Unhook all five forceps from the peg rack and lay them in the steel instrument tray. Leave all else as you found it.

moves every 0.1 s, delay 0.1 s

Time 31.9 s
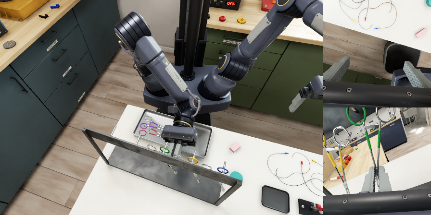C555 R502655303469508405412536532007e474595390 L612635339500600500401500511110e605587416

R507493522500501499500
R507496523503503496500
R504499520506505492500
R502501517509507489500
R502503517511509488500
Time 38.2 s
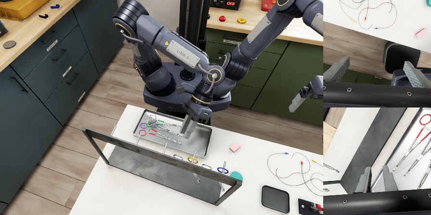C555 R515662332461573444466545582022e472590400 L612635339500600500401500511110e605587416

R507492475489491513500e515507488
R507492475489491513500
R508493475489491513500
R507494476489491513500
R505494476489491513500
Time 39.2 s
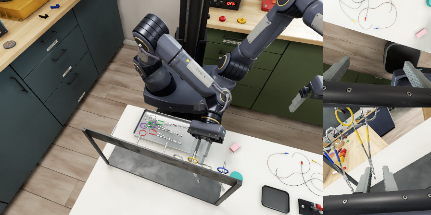C555 R522656304463521410420542543022e489597389 L612635339500600500401500511110e605587416

R498497485491492511500
R496497486493495508500
R494498487
R494499489499499501500
hold
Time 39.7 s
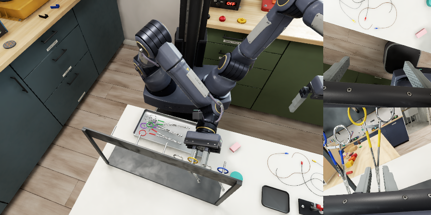C555 R520656296468508405412536532022e489600386 L612635339500600500401500511110e605587416

hold
hold
R499499501500500500478
hold
hold
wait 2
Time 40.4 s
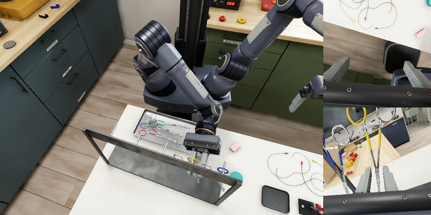C555 R520655296469508405412536532010e489600385 L612635339500600500401500511110e605587416

hold
R501497505
R503491510
R505489516500500499500
R506492522501501498500
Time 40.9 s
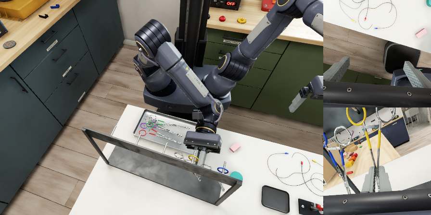C555 R521653298469508405412536532007e489598388 L612635339500600500401500511110e605587416

R506496523503503496500
R504499520506507492500
R501502517508509488500
R500503516510510487500
R499504517510509487500
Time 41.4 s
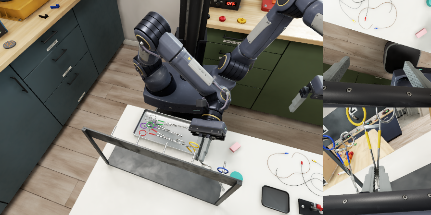C555 R523653308463519409420542542007e489596391 L612635339500600500401500511110e605587416

R498504517510509487500
R497505516510510486500
R497506516510510486500
R496507517510510486500
R496507517510510487500
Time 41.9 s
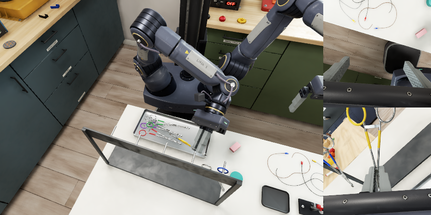C555 R523656316456546423441550564007e485594393 L612635339500600500401500511110e605587416

R496507516510510487500
R496508516510509487500
R495509516510509486500
R495509516510510486500
R495510515510510487500
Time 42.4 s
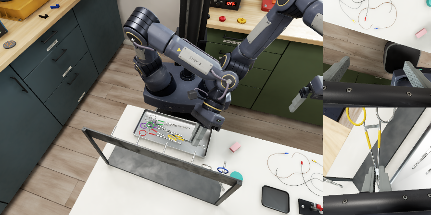C555 R521660324458570441467548581007e480593394 L612635339500600500401500511110e605587416

R496510514510510487500e485502496
R496510513510510486500
R496511513510509486500
R497511513510509486500
R497511512510509487500
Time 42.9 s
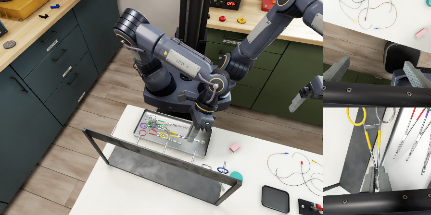C555 R519667332471589465496535594007e471594393 L612635339500600500401500511110e605587416

R497512510510510487500
R498512509510510487500
R499512509510510486500
R499512508510509486500
R500512506510509487500
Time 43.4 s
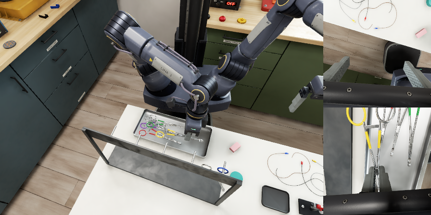C555 R518673336488598484518517597007e465595392 L612635339500600500401500511110e605587416

R501511504509508488500
R501508503507506491500
R500503503503503496500
hold
hold
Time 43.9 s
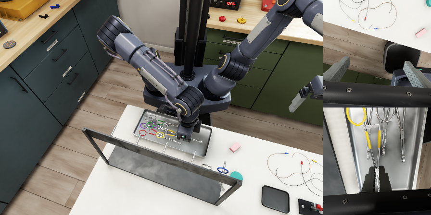C555 R519678338505600499531500595007e460598390 L612635339500600500401500511110e605587416

hold
R499508500
R499516500
R499516500
R499511501
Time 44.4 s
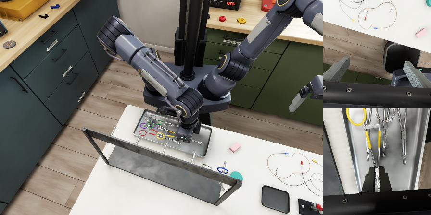C555 R519682338505600498531500595007e460599388 L612635339500600500401500511110e605587416

R499505501
hold
hold
R500499501500500500515
hold
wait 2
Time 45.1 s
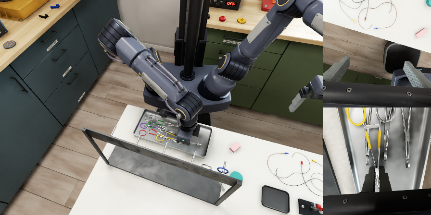C555 R519684338505600498531500595008e460599388 L612635339500600500401500511110e605587416

hold
hold
R499498501
R499492501499499501500
R499485500497498503500
R499481498494495507500e505495504
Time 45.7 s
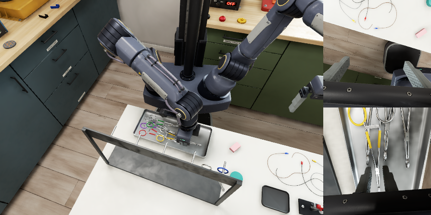C555 R518683338504600498531501595022e461599388 L612635339500600500401500511110e605587416

R500481496492492511500e510495504
R501483495491491513500e515495503
R502483493490491513500
R505484491490491513500
R506485489490490514500
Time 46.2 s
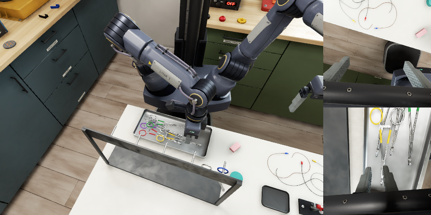C555 R519674335487598483516519597022e466596391 L612635339500600500401500511110e605587416

R507486488490490514500
R509487487490491513500
R510488486490491513500
R511488484490490513500
R511489483489490513500
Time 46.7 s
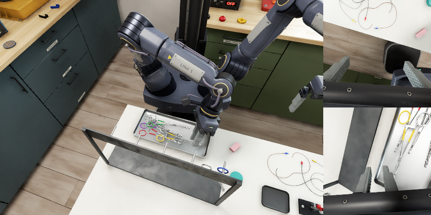C555 R524667328468587462492537592022e478595390 L612635339500600500401500511110e605587416

R511490483489491513500
R512490483490490514500
R512491482490490514500
R512492481489490513500
R512492480489490513500
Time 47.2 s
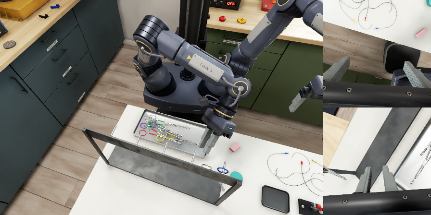C555 R531661317457566439462548579022e492598388 L612635339500600500401500511110e605587416

R511492480490491513500
R510493480490491513500e515509494
R509494480490490513500
R508495481490490513500
R507495481489490513500
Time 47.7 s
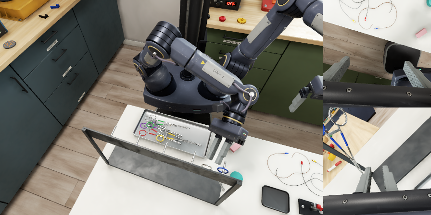C555 R537658306456542421438549561022e500602386 L612635339500600500401500511110e605587416

R505496481489490513500
R503495481490490513500
R502496482490490513500
R500496484490491512500
R498497486492493511500
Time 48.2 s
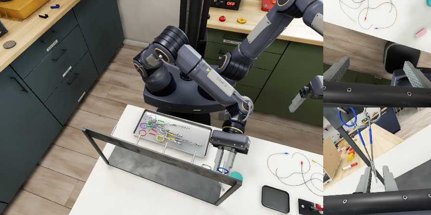C555 R540656295465516408417541539022e504605384 L612635339500600500401500511110e605587416

R496498487495496506500
R494499487498498502500
hold
R498499498
hold
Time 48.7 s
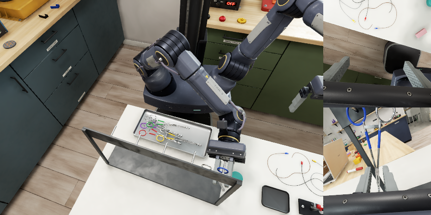C555 R538656289469508405412536532022e504607383 L612635339500600500401500511110e605587416

R499499501
hold
hold
R498499501
hold
hold
hold
R499499501500500500478
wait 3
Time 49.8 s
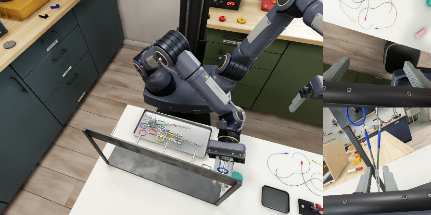C555 R538655289469508405412536532022e504606383 L612635339500600500401500511110e605587416

hold
hold
hold
hold
R500496505
R502491510
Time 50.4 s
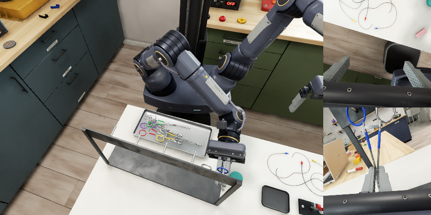C555 R538655289469508405412536532007e504606383 L612635339500600500401500511110e605587416

R505489517
R507492523501501499500
R506496523503503496500
R503499520506507491500
R500502518508509488500
